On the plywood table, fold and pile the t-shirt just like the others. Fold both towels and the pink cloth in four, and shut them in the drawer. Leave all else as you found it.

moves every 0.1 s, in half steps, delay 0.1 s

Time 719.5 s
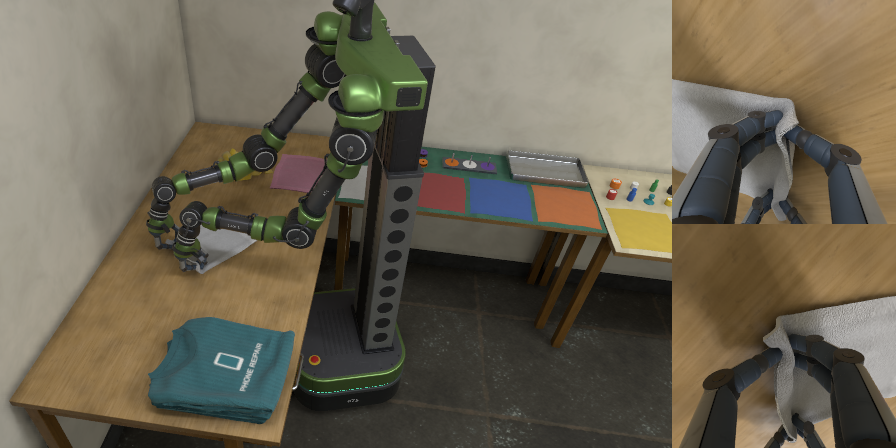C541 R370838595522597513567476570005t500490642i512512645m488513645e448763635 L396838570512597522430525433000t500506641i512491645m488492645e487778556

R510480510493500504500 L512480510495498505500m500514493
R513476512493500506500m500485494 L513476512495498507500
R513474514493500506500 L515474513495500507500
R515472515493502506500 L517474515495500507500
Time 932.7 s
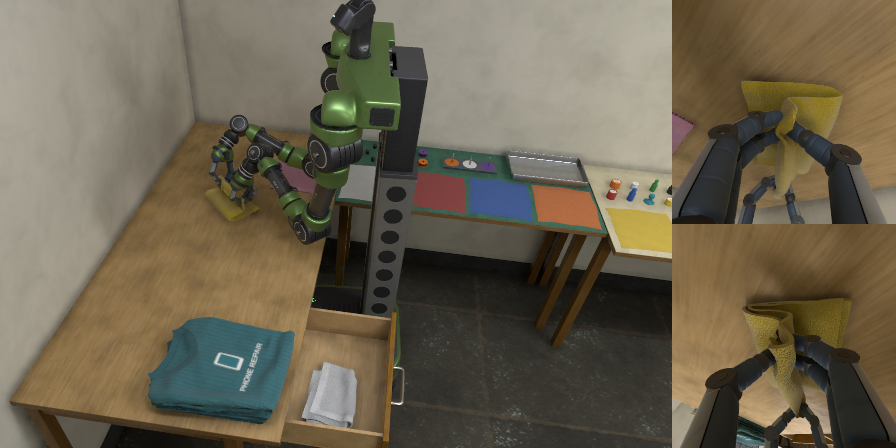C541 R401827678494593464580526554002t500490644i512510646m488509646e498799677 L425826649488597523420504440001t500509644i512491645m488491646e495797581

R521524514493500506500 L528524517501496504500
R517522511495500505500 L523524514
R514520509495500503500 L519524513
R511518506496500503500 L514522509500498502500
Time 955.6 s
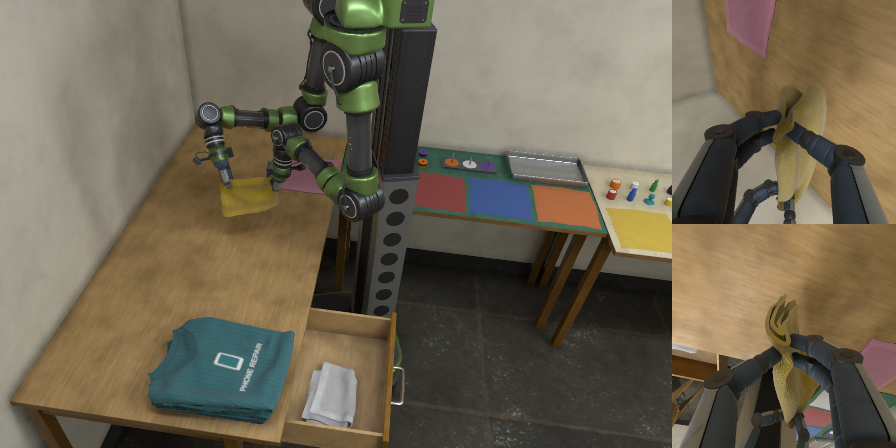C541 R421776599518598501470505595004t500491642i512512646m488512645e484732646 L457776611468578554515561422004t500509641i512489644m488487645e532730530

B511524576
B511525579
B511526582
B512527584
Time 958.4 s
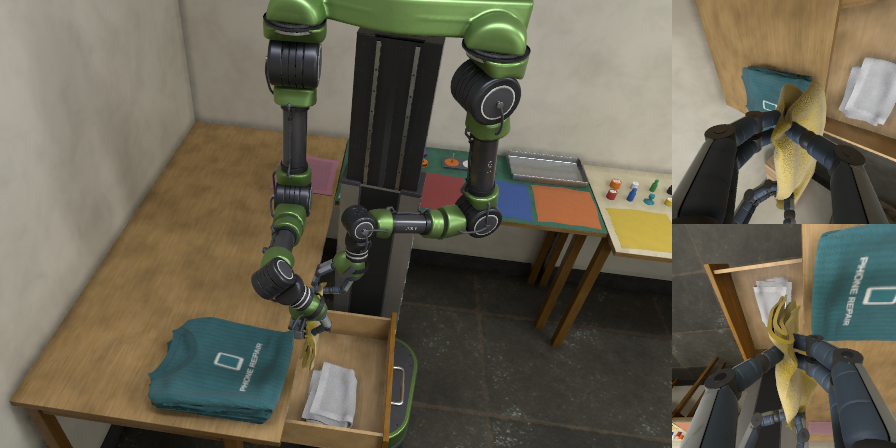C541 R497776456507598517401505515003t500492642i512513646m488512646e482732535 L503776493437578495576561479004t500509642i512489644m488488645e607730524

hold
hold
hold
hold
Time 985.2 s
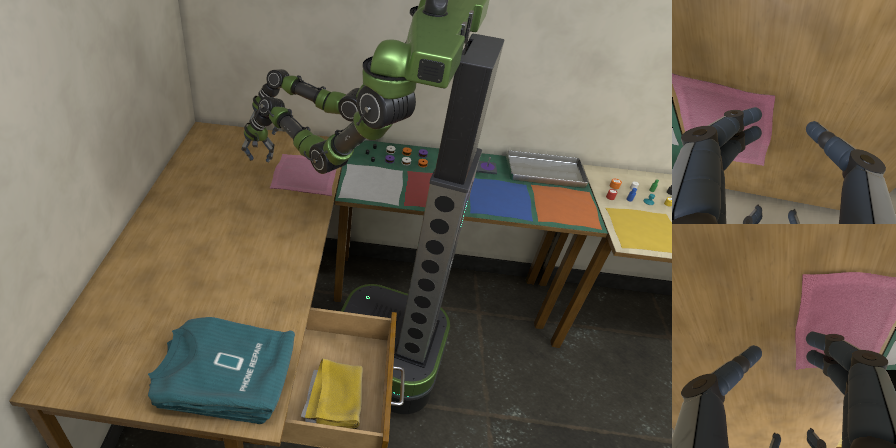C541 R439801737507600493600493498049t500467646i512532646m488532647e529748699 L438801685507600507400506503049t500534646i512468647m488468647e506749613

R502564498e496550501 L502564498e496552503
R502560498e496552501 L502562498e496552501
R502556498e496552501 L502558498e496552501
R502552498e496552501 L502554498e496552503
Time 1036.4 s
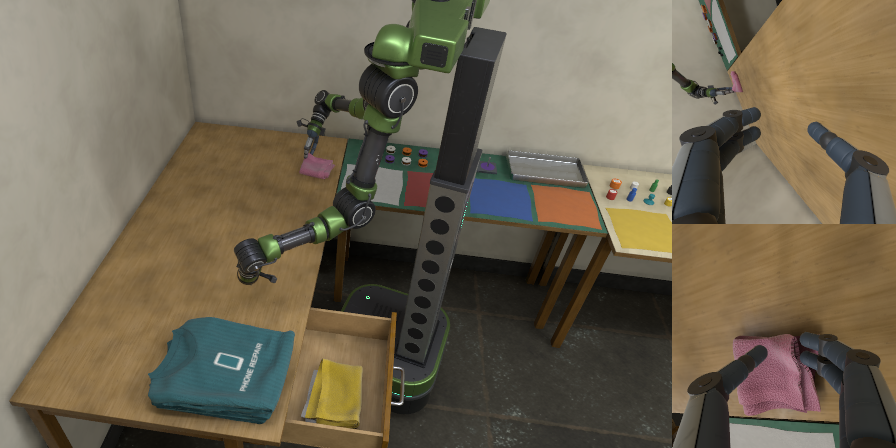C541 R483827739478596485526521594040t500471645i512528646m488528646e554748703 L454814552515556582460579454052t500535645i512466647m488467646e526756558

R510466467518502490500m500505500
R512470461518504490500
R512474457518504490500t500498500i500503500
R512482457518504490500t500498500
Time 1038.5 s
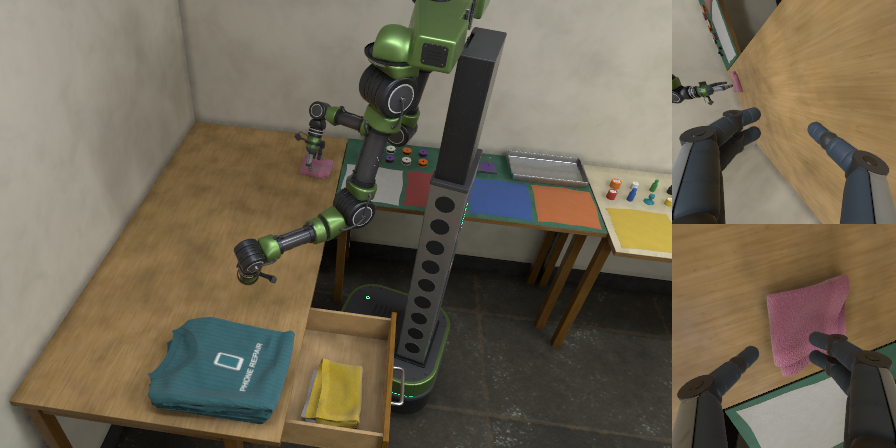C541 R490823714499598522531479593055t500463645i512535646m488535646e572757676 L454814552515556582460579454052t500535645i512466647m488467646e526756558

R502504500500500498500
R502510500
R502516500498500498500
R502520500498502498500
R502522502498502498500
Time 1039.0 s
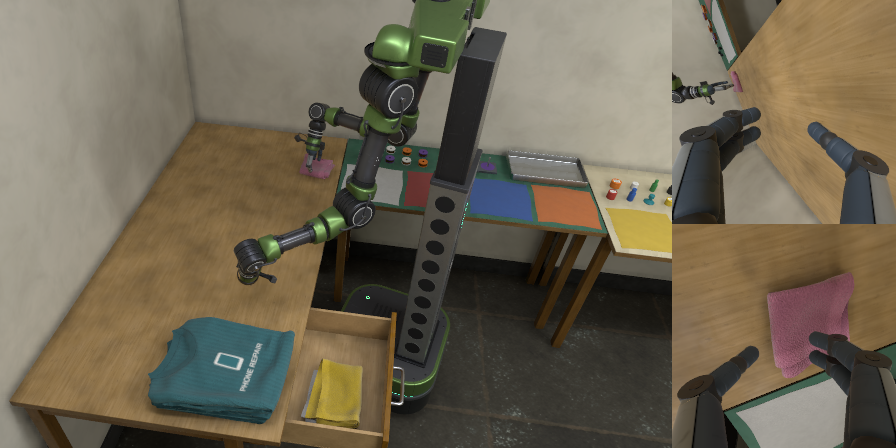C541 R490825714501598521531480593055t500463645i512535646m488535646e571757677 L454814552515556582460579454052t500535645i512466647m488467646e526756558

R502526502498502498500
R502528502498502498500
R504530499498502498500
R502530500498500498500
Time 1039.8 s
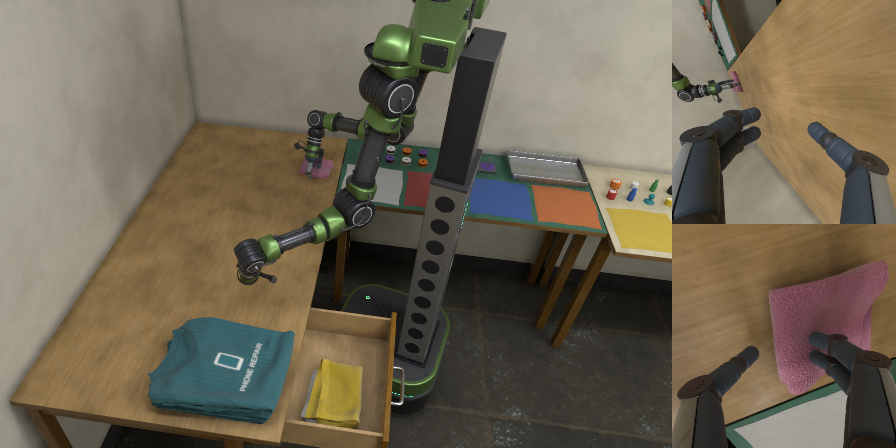C541 R491835714503598519532481593055t500463645i512535646m488535646e568757678 L454814552515556582460579454052t500535645i512466647m488467646e526756558

R502516502
R503512504t500504500i500497500m500497500
R503506505t500503500
R504502507502500500500t500505499i500497500m500497500
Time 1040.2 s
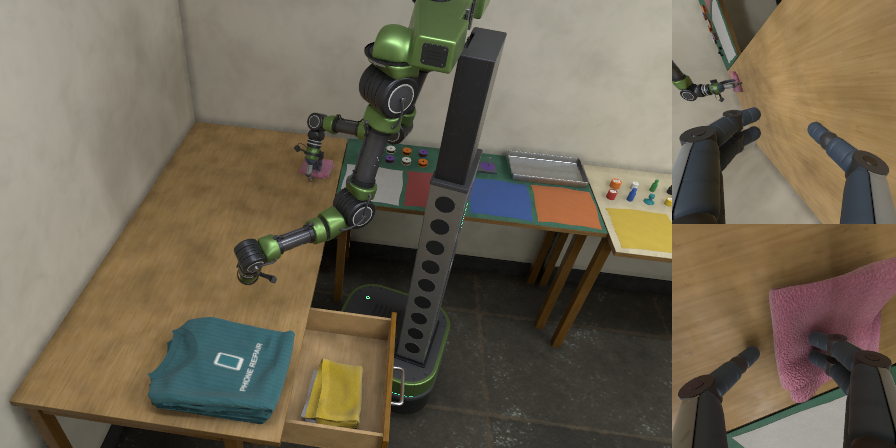C541 R491837714503598519532481593051t500466645i512534646m488534646e568757679 L454814552515556582460579454052t500535645i512466647m488467646e526756558

R504500507t500512498i500491499m500491499
R504500507502500500500t500504501i500496501m500496501
R506502507502500500500t500503500i500497500m500497500
R506502507502500500500t500510498i500491499m500491499
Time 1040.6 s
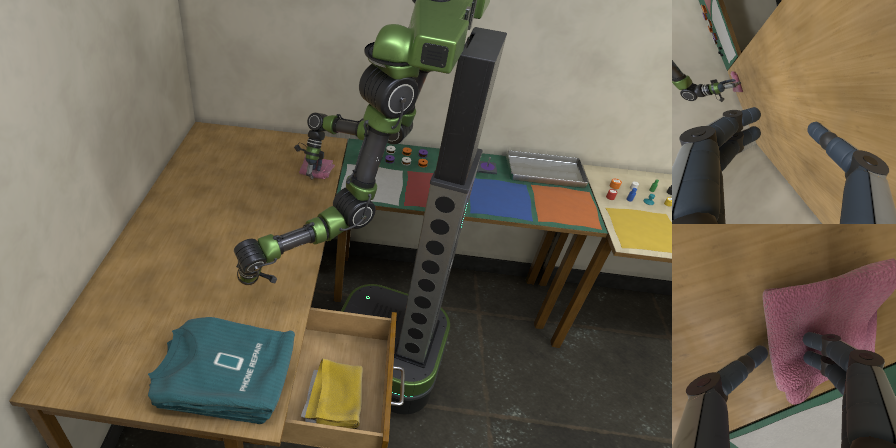C541 R491837715503598520532480593039t500473645i512529646m488529646e568757679 L454814552515556582460579454052t500535645i512466647m488467646e526756558

R506502507502500500500t500503500i500496500m500496500
R506500507502500500500i500497501m500497501
R506500507504500499500t500505499i500495499m500495499
R506502507t500516495i500488497m500488497
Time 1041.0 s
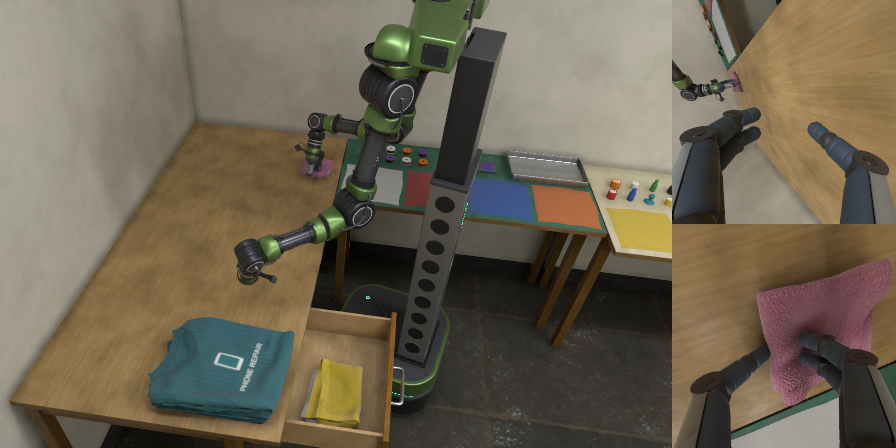C541 R491837716504597522532478592028t500477644i512523646m488523646e568757679 L454814552515556582460579454052t500535645i512466647m488467646e526756558

R504502507504500499500t500523490i500483494m500483494
R504502507504500499500t500519492i500484495m500484495
R504502507505500497500i500487496m500486496
hold
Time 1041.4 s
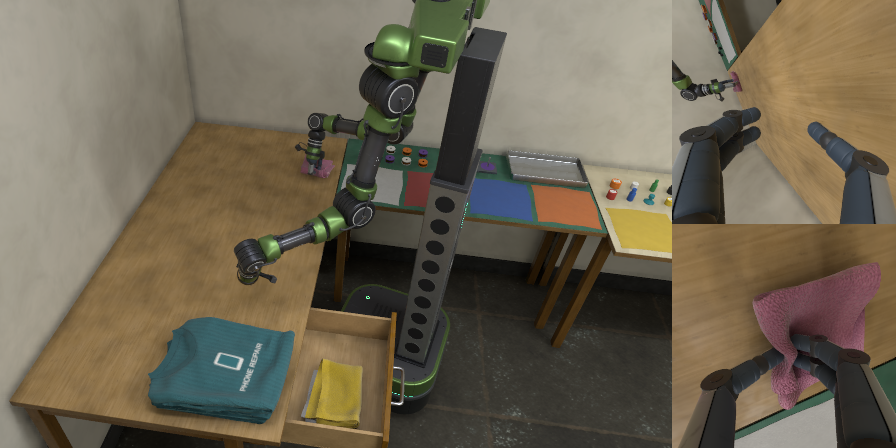C541 R492837717504597524532476592006t500492639i512515644m488515644e568757679 L454814552515556582460579454052t500535645i512466647m488467646e526756558

R503502505504500499500t500511496i500487496m500487496
hold
Rt500512496
Rt500511496
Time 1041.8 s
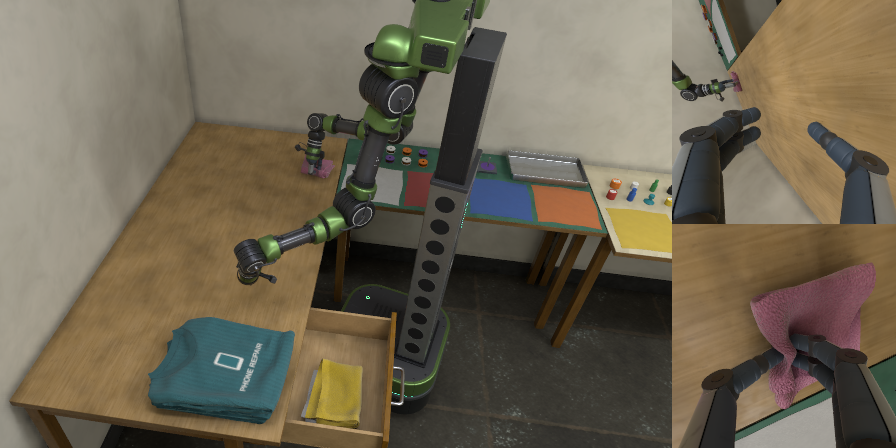C541 R492837718505596526532474591005t500492640i512514645m488514645e568757679 L454814551515556582460579454052t500535645i512466647m488467646e526756558

Rt500512495i500487495
Rt500513495i500485495m500486495
Rt500513494i500485494
Rm500485494
Rt500514494i500484494
hold
hold
Ri500484493
Rt500514493m500484494
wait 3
R504490497 L504498501500498500500
R503478495 L509498502502498498500
R502466491 L513498503504496497500
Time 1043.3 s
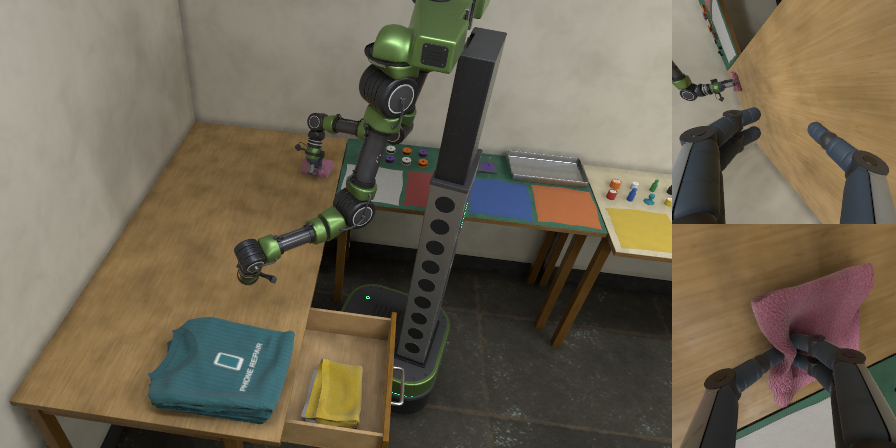C541 R492836718505596526532474591004t500492641i512514646m488514645e568757678 L454814552515555582460579454052t500535645i512466647m488467646e526756558

R500456488 L515498503504496497500
R498450482 L517498503505494497500
R500446478 L517498505505494497500
R499446476 L517498505505494497500
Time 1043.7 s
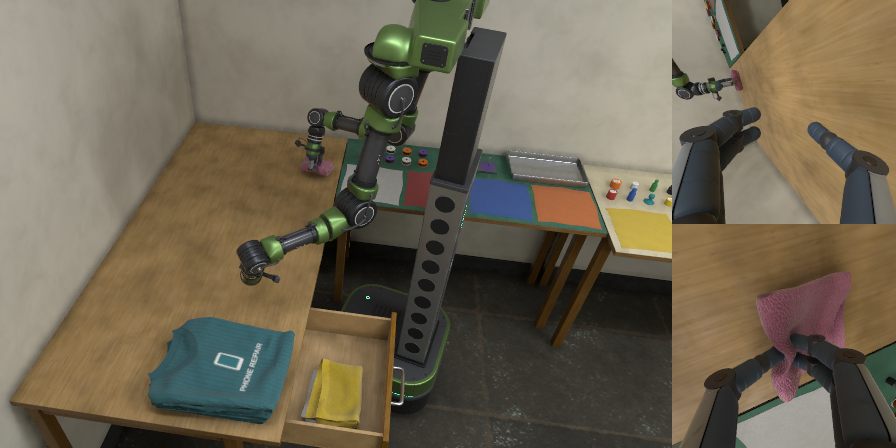C541 R492828715505596526532474591004t500492641i512514646m488513645e570757677 L456813552514553584463581455052t500535645i512466647m488467646e528757558

R499444474 L519498504507494496500
R500446469 L521498504507492494500
R501446463498496500500 L522498506507492494500
R505446454498494498500 L524498505507492494500
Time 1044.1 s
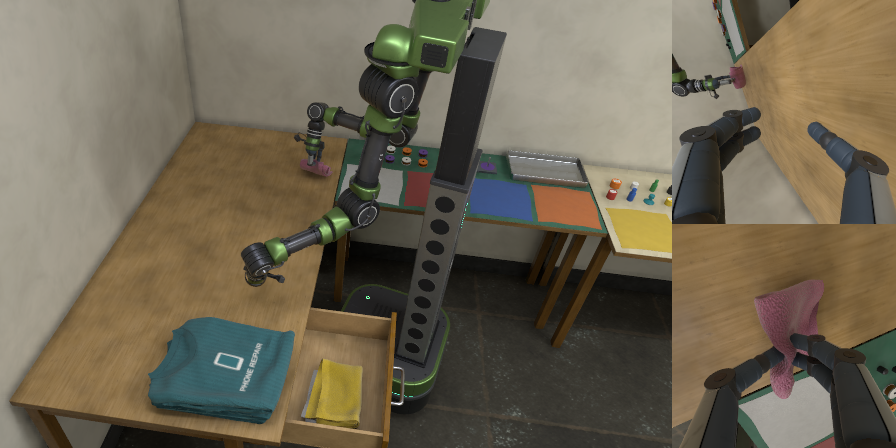C541 R491820710505596526531474591004t500492641i512514646m488513645e573758675 L459813553512549586467584456052t500535645i512466647m488467646e530757559

R508446447496492499500 L524498507507492494500
R512446438496490501500 L526498505509492494500
R519448433496490501500 L526498507509492494500
R524450426496488501500 L528496507509490494500
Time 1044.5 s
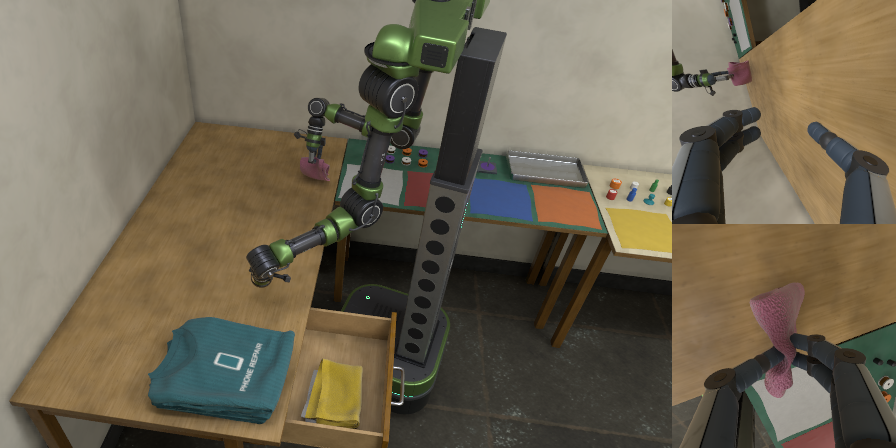C541 R492812702503597525527475593004t500492641i512514646m488513645e575758673 L462813554510546588471586458052t500535645i512466647m488467646e532757560

R525454420496488501500 L528496507509490494500
R526462417494488501500 L528496507509490494500
R526470415494488501500i500483493 L528498507509490494500
R524480416494488501500 L528498509511490492500
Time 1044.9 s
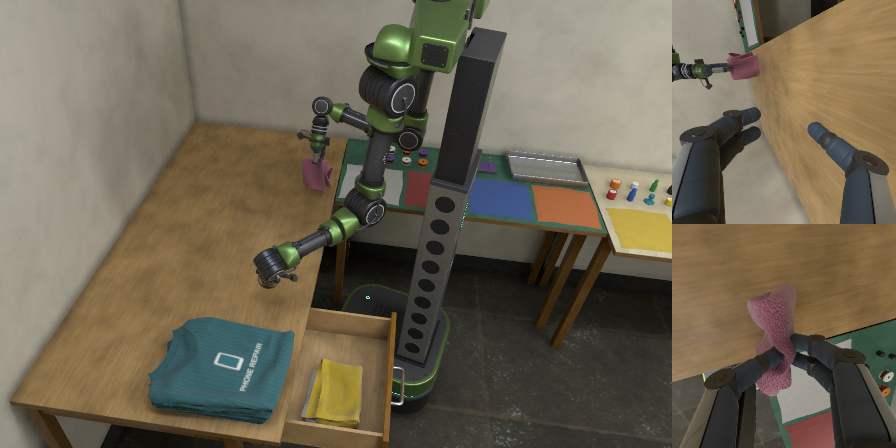C541 R496804688501597522520478595004t500492641i512514646m488513645e582758670 L467813555506540591477590462052t500535645i512466647m488467646e535758562

R524486416494488499500t500515493 L528498509511490492500
R522492416494486501500 L528498509509490492500
R522492416494486501500 L528498509509490494500
R524494416494486501500 L530498508509490494500
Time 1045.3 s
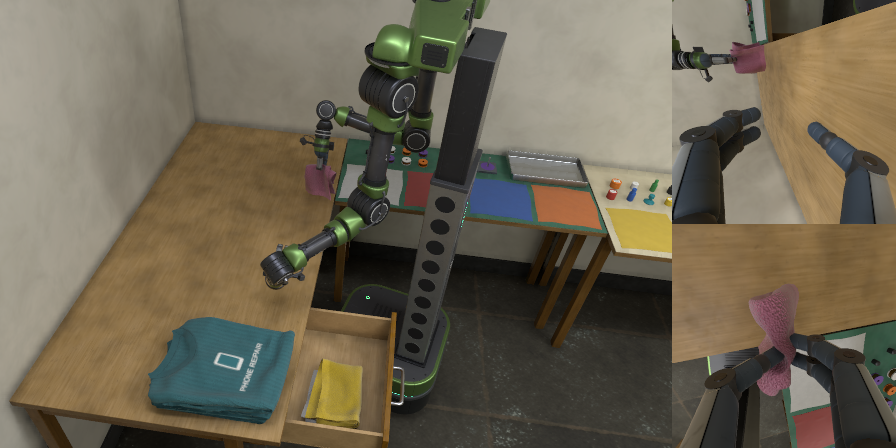C541 R500803674499598520513480597004t500492641i512514646m488513645e587758670 L471812556502535594483592465052t500535645i512466647m488467646e538758564

R521492414494486501500 L528498507509490494500
R523494414494486501500 L528498507509490494500
R521494414494486501500 L528498507509490494500t500499500i500501500
R522496416494486501500 L528496507509492494500i500501500
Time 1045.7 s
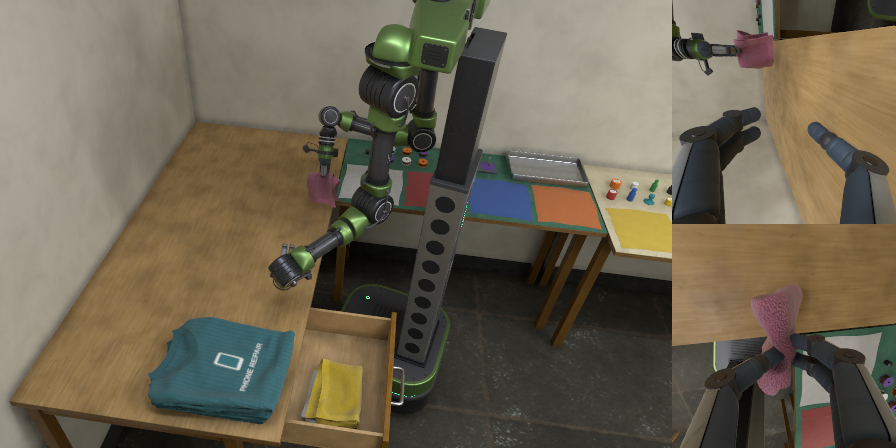C541 R503802660497598517506483598004t500492642i512514646m488513645e590758670 L475812557497530595489595469051t500535645i512466647m488467646e541758566

R522496418494488501500 L528496507509492494500i500501500
R522496418494488499500 L526498507509492494500i500500499
R523496420494488499500 L526498507509490494500i500499500
R521496422494488501500 L524498507509492494500i500499500
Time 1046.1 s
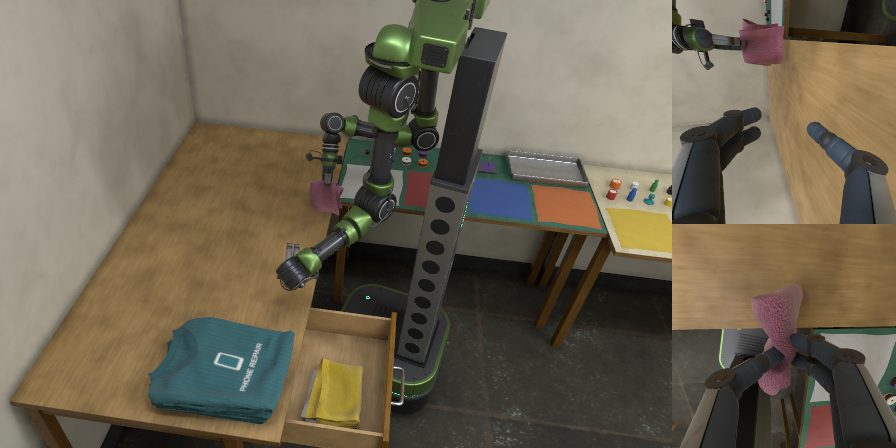C541 R506801646496599514499486599004t500492642i512514646m488513645e591758672 L479812558494526596493596474051t500534645i512467646m488467646e543758568

R519498425494488501500 L524498505509492494500
R518498427494488501500 L524498507507492494500
R519498431494490501500 L524498505507492494500
R517498435496490501500 L522498506507494494500
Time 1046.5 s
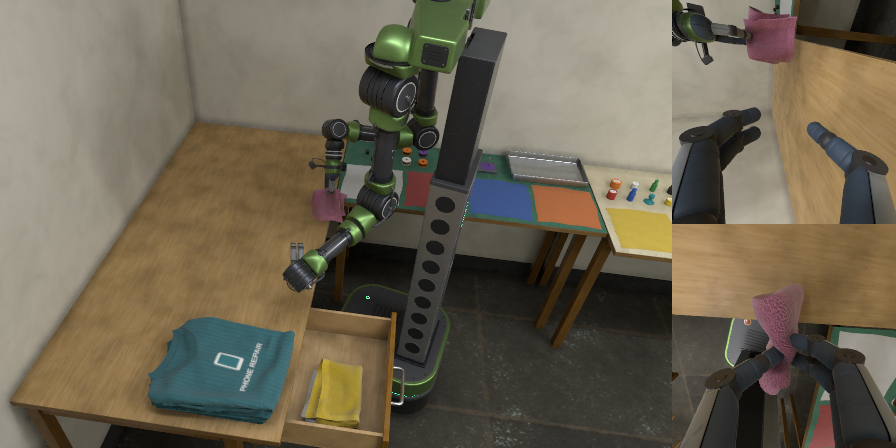C541 R508801634495599511493488599004t500492642i512514646m488513645e591758673 L482812559490522597498597478051t500534645i512467647m488467646e545758570

R516498440496492501500 L519498504507494494500
R515498444496492501500 L517498505505494497500
R514498448496492501500 L515498505505494497500
R513500453496492501500 L515498505504496497500
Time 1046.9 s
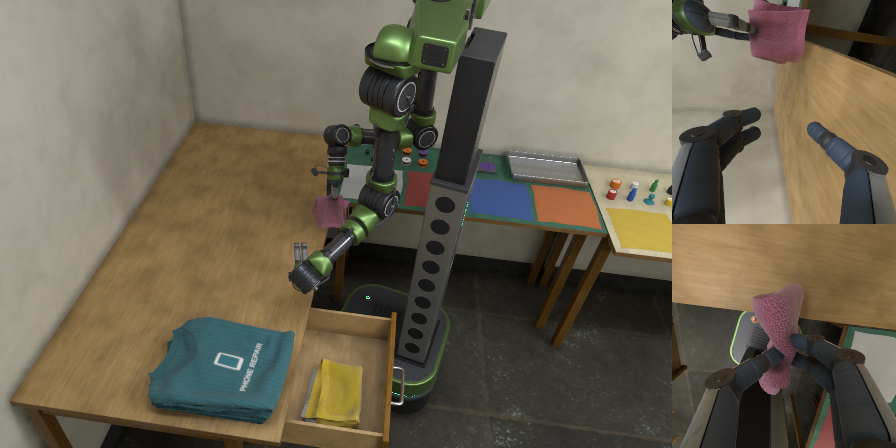C541 R511801624494599510489490599004t500492642i512514646m488512645e589758673 L485811560487519597501598481051t500534645i512467647m488467646e546758572

R510500461 L513498503504496497500
R507500474498496500500
R505498487
R503498495
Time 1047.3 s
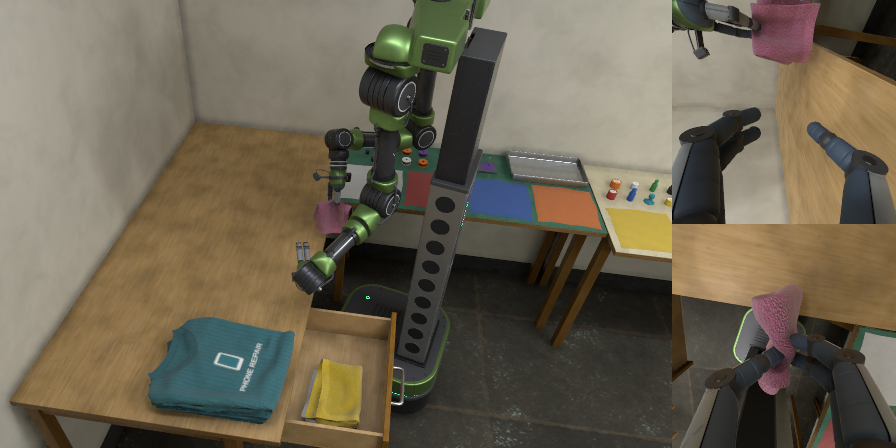C541 R512801619493599509486491599004t500492642i512514646m488512645e588758673 L486811560485517597502598483051t500534645i512467647m488467646e547758572

L502500502
hold
hold
hold
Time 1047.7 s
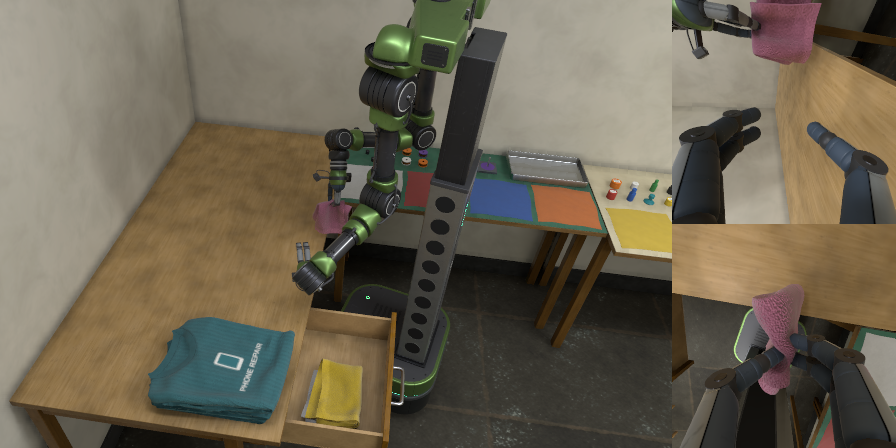C541 R512801619493599508486491599004t500492642i512514646m488512645e588758673 L486811560485517597502598483051t500534645i512467647m488467646e547758572

hold
R503500504
hold
hold
hold
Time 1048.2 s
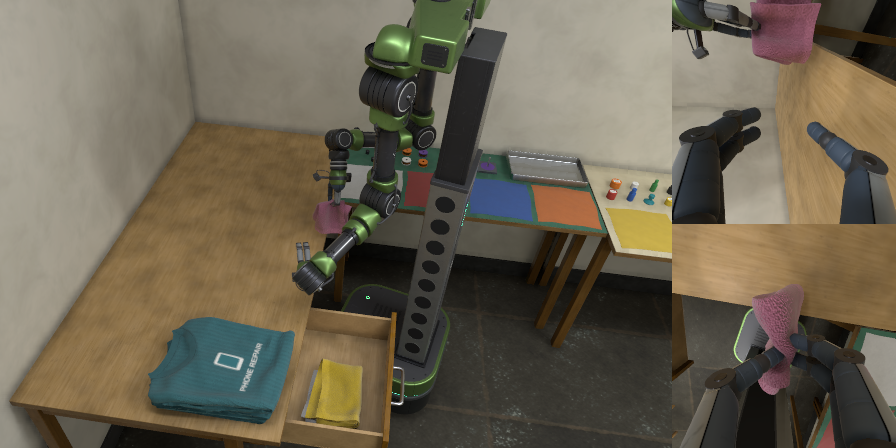C541 R512801619493599508486491599004t500492642i512514646m488512645e588758673 L486811560485517597502598483051t500534645i512467647m488467646e547758572

hold
hold
hold
hold
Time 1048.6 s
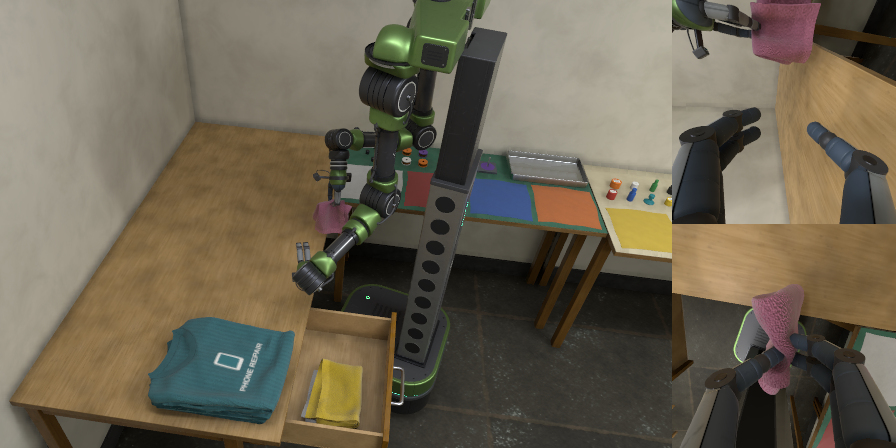C541 R512801619493599508486491599004t500492642i512514646m488512645e588758673 L486811560485517597502598483051t500534645i512467647m488467646e547758572

hold
hold
hold
hold
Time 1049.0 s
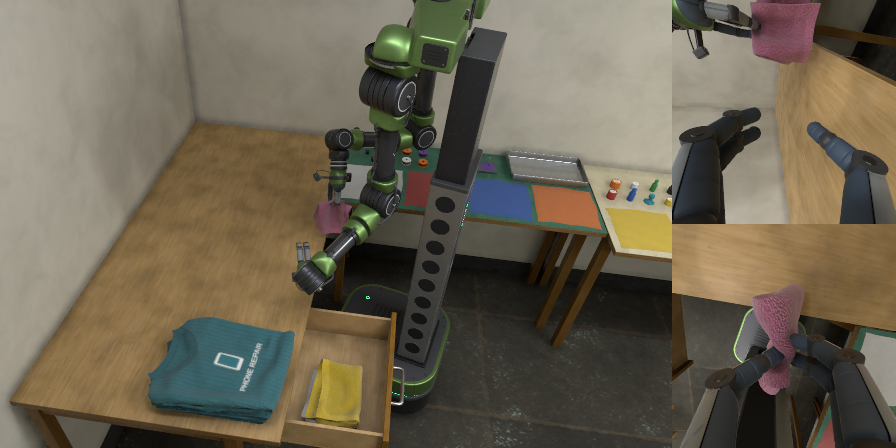C541 R512801619493599508486491599004t500492642i512514646m488512645e588758673 L486811560485517597502598483051t500534645i512467647m488467646e547758572

hold
B500500501
B501501506
B502502514
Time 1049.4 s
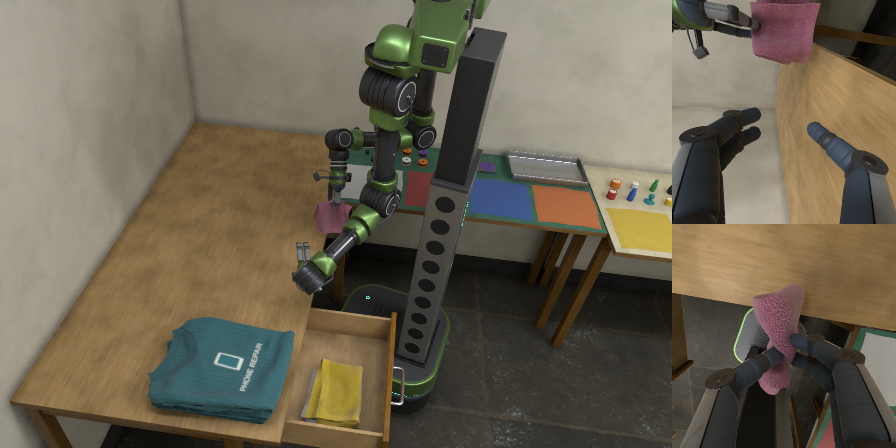C541 R512801619493599508486491599004t500492642i512514646m488512645e587758673 L486811560485517597502598483051t500534645i512467647m488467646e547758572

B504503523
B505504531
B506505538
B507506545
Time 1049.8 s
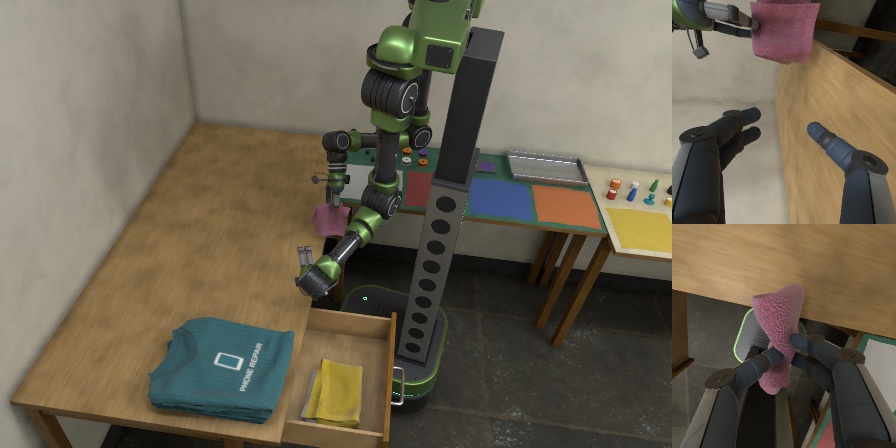C541 R510801613493599508478491597004t500492642i512514646m488512645e580758672 L489811553478517596504598483051t500534645i512467647m488467646e548758569

L502498500 B508507551
B508508558
B509509564
B510509570
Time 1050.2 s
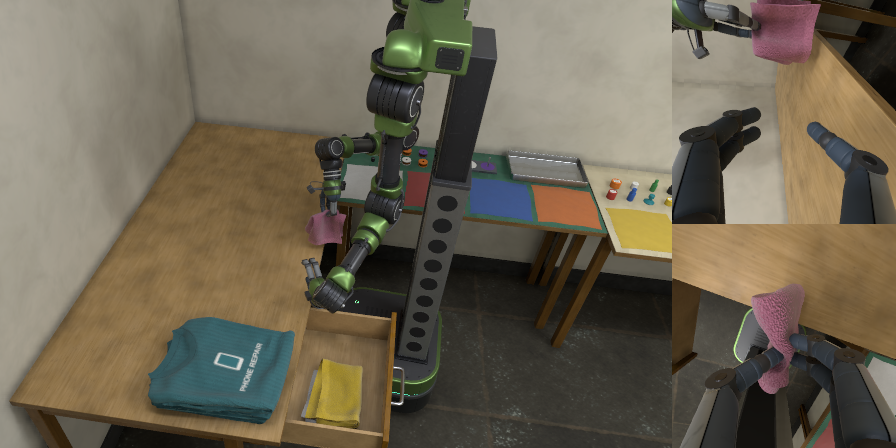C541 R506801603492599507466491594003t500492642i512514646m488512645e569758671 L493811540466517592506598484051t500534645i512467647m488467646e550758564

B511510574
B512511577
B512512580
B512512583
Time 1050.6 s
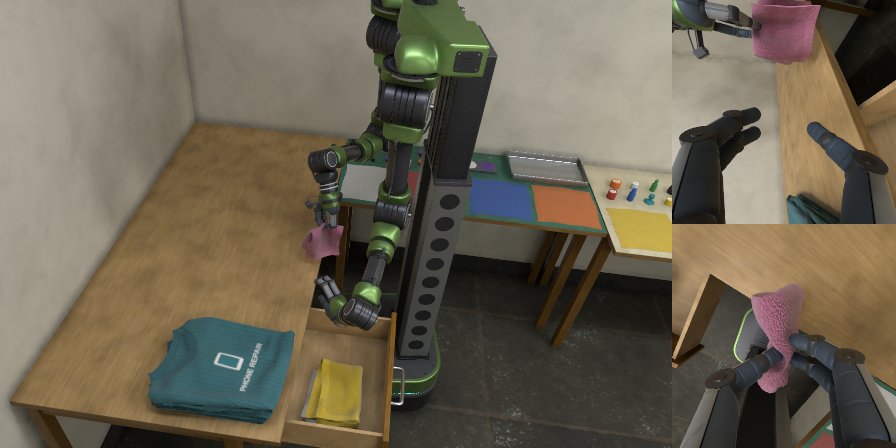C541 R504801582490599505444491583003t500492642i512514646m488512645e547758662 L507811518444517581510598486051t500534645i512467647m488467646e557758554

B512512586
R502498500 B513512586
B513512586
B512512585
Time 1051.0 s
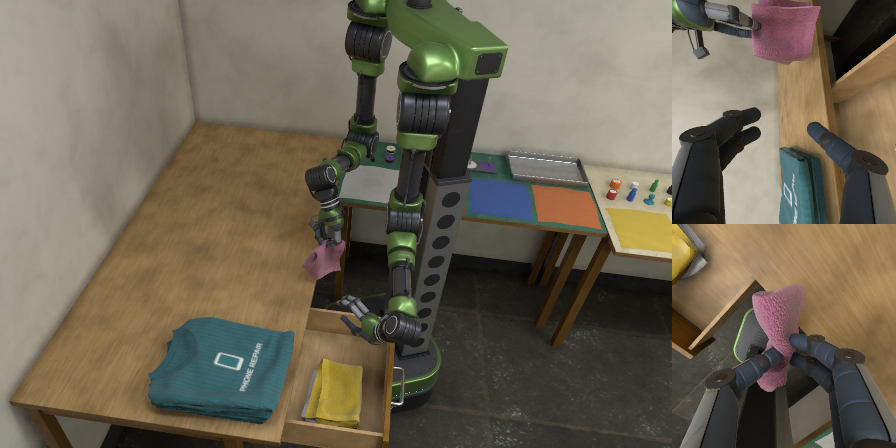C541 R507801560490599502426491566003t500492642i512514646m488512645e529758648 L526811499426517565513598488051t500534645i512467647m488467646e565758546

Rm500486494 B512511585
B512511582
B512511579
B511511575
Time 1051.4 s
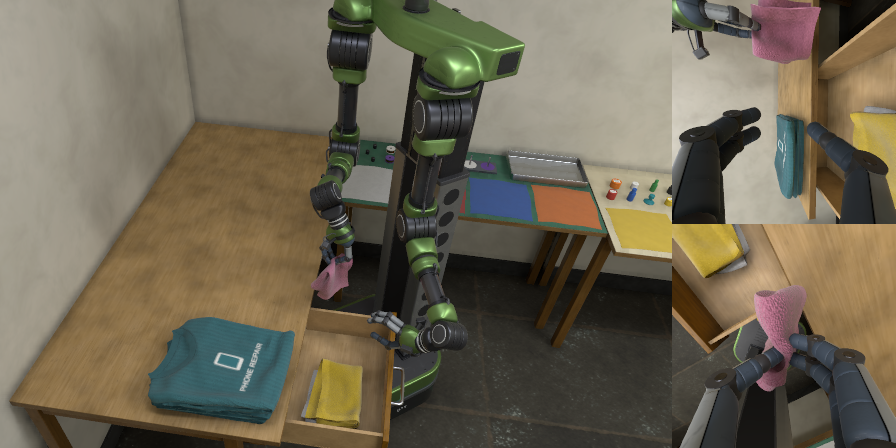C541 R515801541489599500412491546003t500492642i512514646m488511645e515758632 L548811486412517545515598492051t500534645i512467647m488467646e575758541

B510510571
B509509566
Ri500483493 B509508561
B508507555
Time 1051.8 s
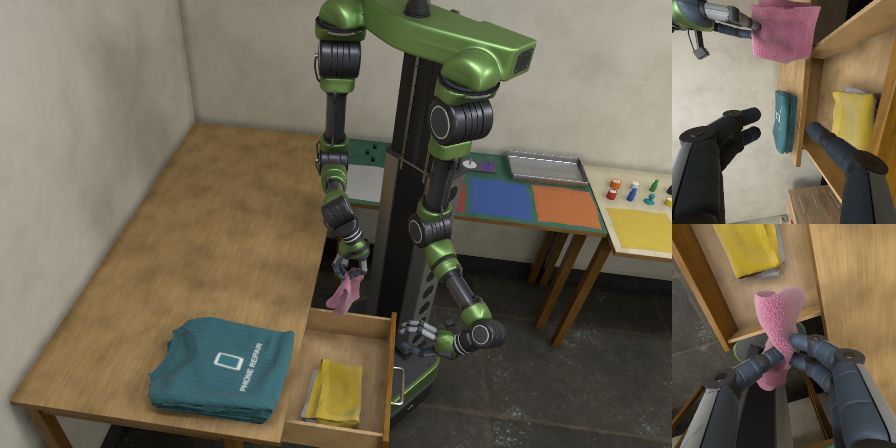C541 R526801527490599497404491527003t500493642i512514646m488511645e507758616 L569811480405517526517599495051t500534645i512467647m488467646e584758539

Rm500486494 B507506548
B506505540
Rt500516492 B506505533
B504504525
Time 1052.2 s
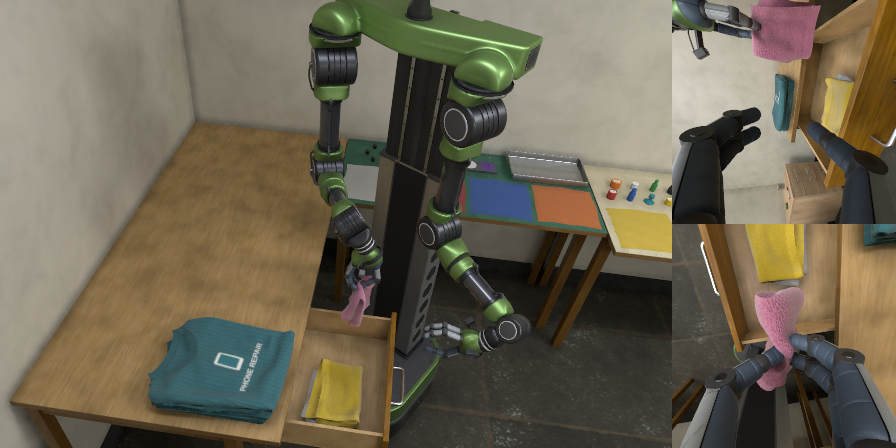C541 R534801519490599496401491514003t500493642i512514646m488511645e504758606 L583811478402517513517599497051t500534645i512467647m488467646e589758539

B503502518
B501501510
hold
hold
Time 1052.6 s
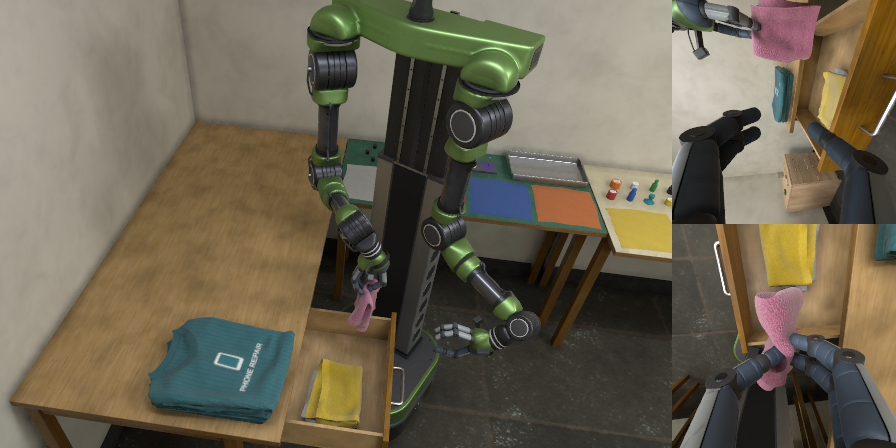C541 R537801516490599496401491509002t500493642i512514646m488511645e503758603 L588811478402517509517599498051t500534645i512467647m488467646e591758539

hold
hold
hold
hold
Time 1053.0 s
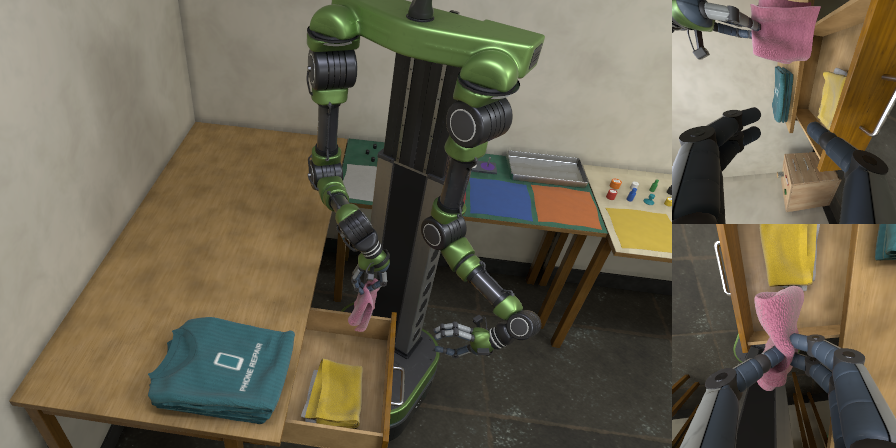C541 R537801516490599495401491510002t500493642i512514646m488511645e503758603 L588811478402517509517598498051t500534645i512467647m488467646e591758539

hold
hold
hold
hold
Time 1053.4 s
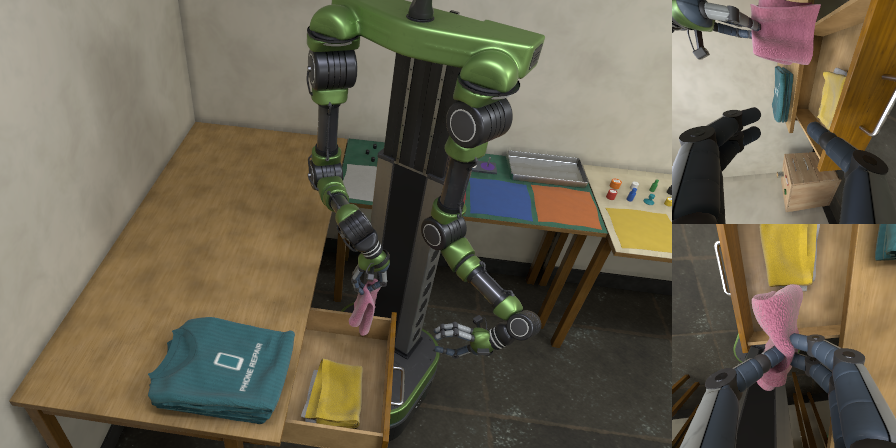C541 R537801516490599496401491510002t500493642i512514646m488511645e503758603 L588811478402517509517598498051t500534645i512467647m488467646e591758539

hold
hold
hold
hold
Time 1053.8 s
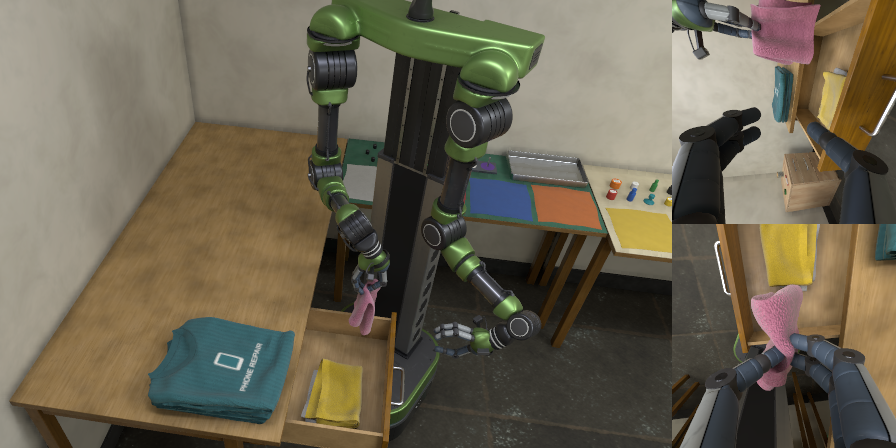C541 R537801516490599496401491510002t500493642i512514646m488511645e503758603 L588811478402517509517598498051t500534645i512467647m488467646e591758539

hold
hold
hold
hold
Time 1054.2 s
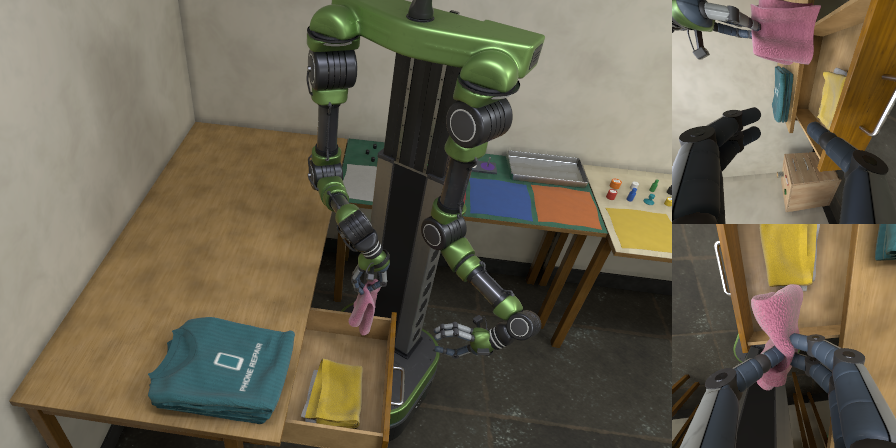C541 R537801516490599496401491510002t500493642i512514646m488511645e503758603 L588811478402517509517598498051t500534645i512467647m488467646e591758539

hold
hold
hold
hold
